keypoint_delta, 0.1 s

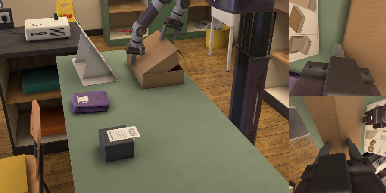R 118 635 1890, -38 92 -10, -89 -39 -23, 60. L -81 743 1819, -22 95 23, 95 17 25, 0. Base. Camera 815, 0 47 89, 100 1 0

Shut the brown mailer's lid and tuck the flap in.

R499513500484497496495493499 L500501500500500500500500500
